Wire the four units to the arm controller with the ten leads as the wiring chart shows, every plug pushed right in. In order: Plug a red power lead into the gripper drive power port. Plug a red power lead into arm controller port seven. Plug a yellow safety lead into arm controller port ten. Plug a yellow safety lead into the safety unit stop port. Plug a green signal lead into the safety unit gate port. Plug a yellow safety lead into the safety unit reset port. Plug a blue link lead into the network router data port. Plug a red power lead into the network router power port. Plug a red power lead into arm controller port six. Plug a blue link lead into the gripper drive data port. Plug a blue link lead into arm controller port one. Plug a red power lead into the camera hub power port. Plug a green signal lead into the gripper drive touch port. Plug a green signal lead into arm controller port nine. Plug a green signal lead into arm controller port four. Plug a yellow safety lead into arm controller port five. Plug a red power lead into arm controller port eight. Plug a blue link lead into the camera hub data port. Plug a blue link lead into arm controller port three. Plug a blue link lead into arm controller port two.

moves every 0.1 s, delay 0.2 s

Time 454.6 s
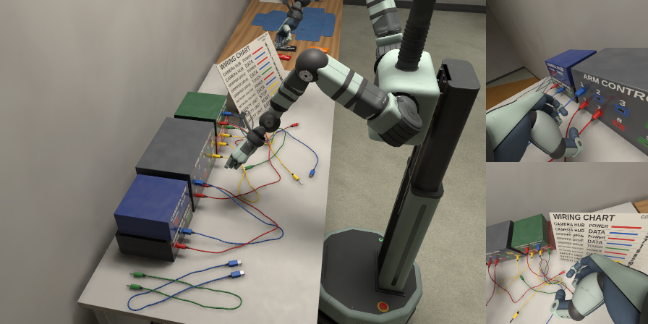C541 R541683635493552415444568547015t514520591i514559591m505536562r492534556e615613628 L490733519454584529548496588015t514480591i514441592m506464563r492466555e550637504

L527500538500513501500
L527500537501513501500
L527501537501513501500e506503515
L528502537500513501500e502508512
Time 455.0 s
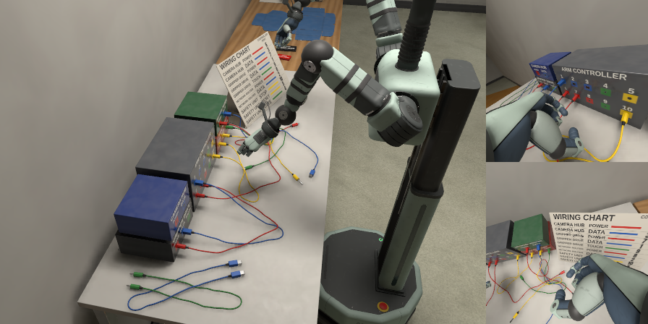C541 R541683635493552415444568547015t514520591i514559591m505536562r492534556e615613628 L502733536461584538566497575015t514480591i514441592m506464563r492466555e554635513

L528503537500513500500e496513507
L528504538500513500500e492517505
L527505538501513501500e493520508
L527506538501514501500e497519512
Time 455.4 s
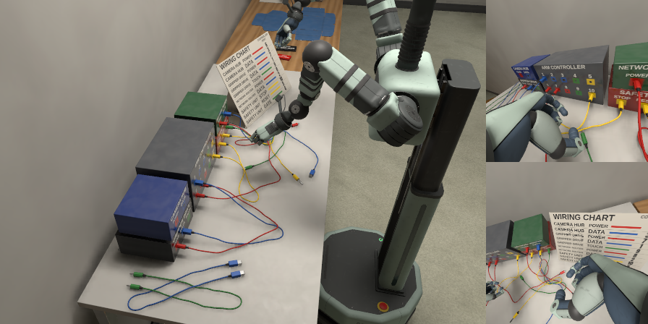C541 R541683635493552415444568547015t514520591i514559591m505536562r492534556e615613628 L515734554469584545580498560015t514480591i514441592m506464563r492466555e556637518

L528508538501515501500e498519512
L528510537501515501500e497522511
L526512534501516501500e494526507
L523514532501517501500e492527503
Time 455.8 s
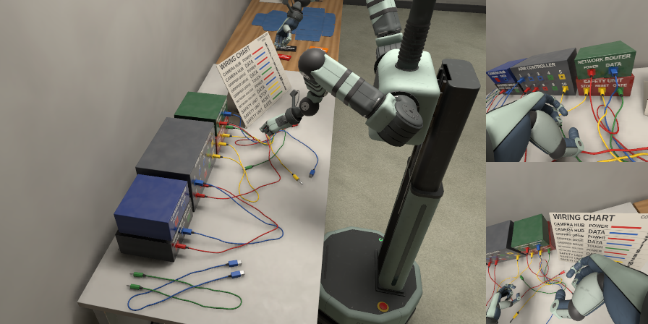C541 R541683635493552415444568547015t514520591i514559591m505536562r492534556e615613628 L527738572478583551591498541015t514480591i514441592m506464563r492466555e554646523

L520516526501516501500e490528498
L517516520501515501500e489528494
L511512514501511500500e492518493
L507507508501507500500
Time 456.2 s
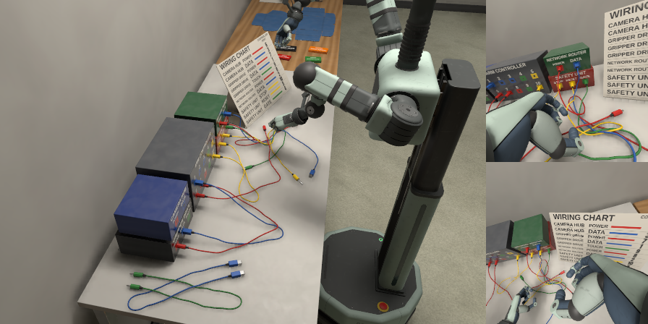C541 R541683635493552415444568547015t514520591i514559591m505536562r492534556e615613627 L537745585490582556598500518015t514480591i514441592m506464563r492466555e551657525

L504503503
hold
hold
hold
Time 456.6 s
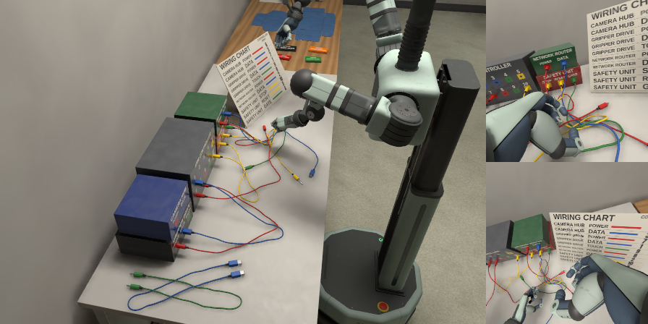C541 R541683635493552415444568547015t514520591i514559591m505536562r492534556e615613627 L539748589495582557600500509015t514480591i514441592m506464563r492466555e549662524

B500499500
B504492500
B509479500
B514467500
B517460499
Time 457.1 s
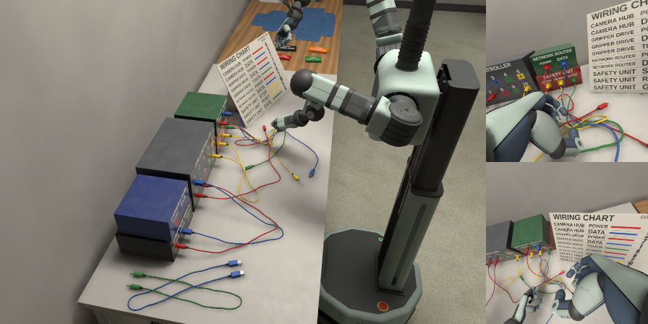C541 R541682635493553415444568547015t514520591i514559591m505536562r492534556e615613629 L539747590495582558600500509015t514480591i514441592m506464563r492466555e549662525

B517461499
B514468500
B509481500
hold
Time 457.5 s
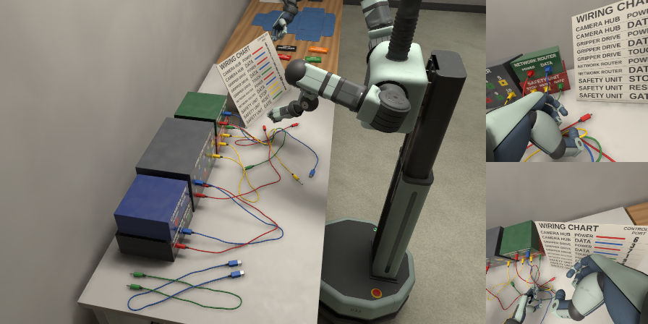C541 R537684657493552415445569547015t514520591i514559591m505536562r492534556e611613650 L535748611495582557600500509015t514480591i514441592m506464563r492466555e545662546

hold
hold
hold
hold
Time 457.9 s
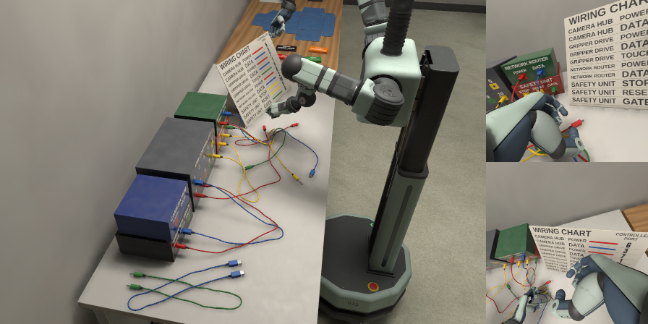C541 R536682657493553415444568547015t514520591i514559591m505536562r492534556e611613650 L535747612495582558600500509015t514480591i514441592m506464563r492466555e544662547

hold
hold
hold
hold
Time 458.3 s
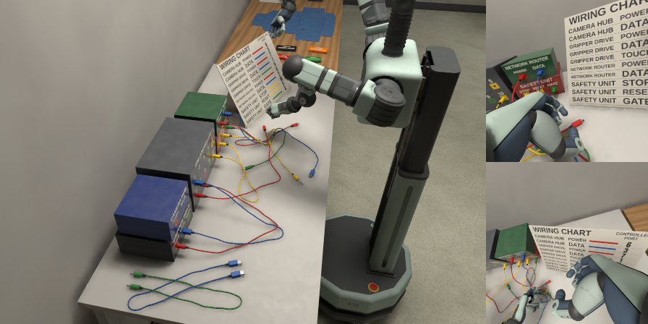C541 R536683659493552415444569547015t514520591i514559591m505536562r492534556e611613651 L535748613495582557600500509015t514480591i514441592m506464563r492466555e544662547

hold
L501503500
L501507500e497510496
L501509498e494516495
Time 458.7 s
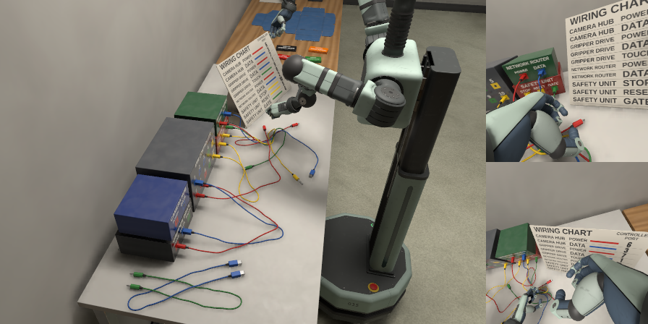C541 R536683658493553415444568547015t514520591i514559591m505536562r492534556e611613651 L535747612495582557600500509015t514480591i514441592m506464563r492466555e544662547

L501511497e496515497
L501510497e499510499
L501507498500501500500e498506501
L501503499e499502500
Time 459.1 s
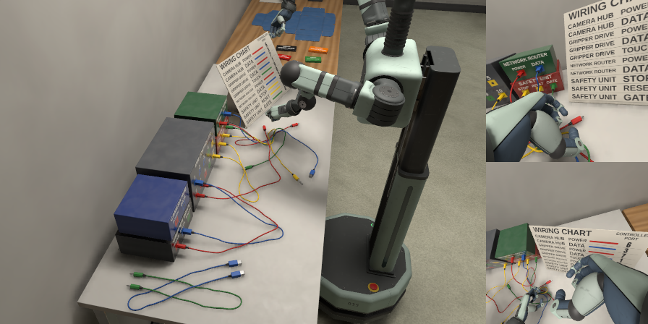C541 R536683659493552415444568547015t514520591i514559591m505536562r492534556e611613651 L535752613495582557600500509015t514480591i514441592m506464563r492466555e543668546

Le499501500
hold
L501499499
hold
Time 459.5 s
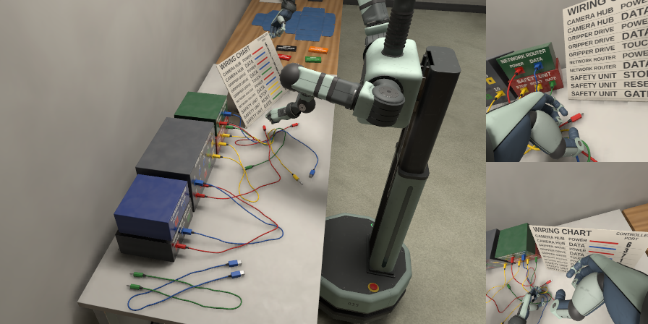C541 R536683659493552415444568547015t514520591i514559591m505536562r492534556e611613651 L535754612496582557600500508015t514480591i514441592m506464563r492466555e543669546

hold
L495504499t500499500i500501500
L487510499500499500500t501496499i501504499m500500499r500500499
L480516499500498500500t500499500i500501500m499500500r500500501
L477520499t500497499i500503499r500500499
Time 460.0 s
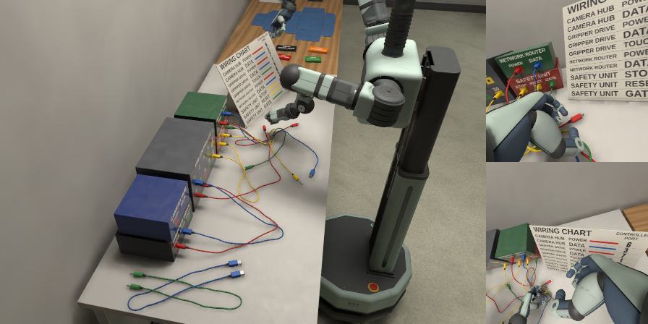C541 R536683659493552415444568547015t514520591i514559591m505536562r492534556e611613651 L533755613496582557600500508014t514480591i514442592m506464563r492466555e542669546

L482522499500499500500t500501500i500499500r500500501
L489521499
L497519499t500501501e499517499
L500514499e498519494
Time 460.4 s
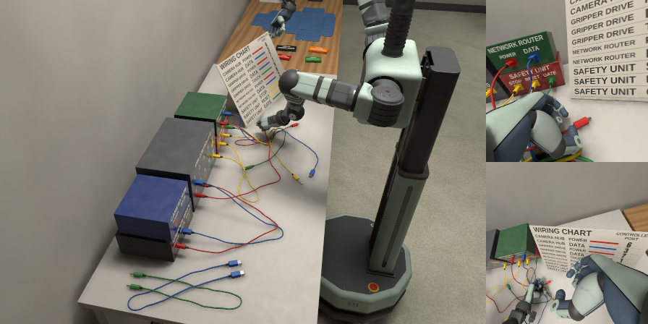C541 R536683659493552415444568547015t514520591i514559591m505536562r492534556e611613651 L524765613494582557599500510011t514478590i515444591m505464562r492466555e542674545

L501509499
L501505499
L501502499
hold
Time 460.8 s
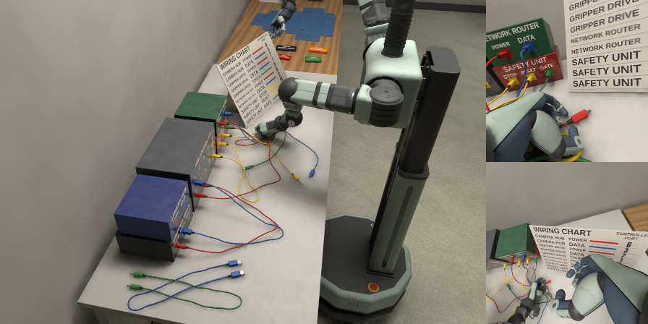C541 R536683658493552415444568547015t514520591i514559591m505536562r492534556e611613651 L523770613494582557599500510012t514478591i515443591m505464562r492466556e542681544

hold
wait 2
L501499499t500498500i500501501m501500500
Lt500495500i500504501
Li500505500
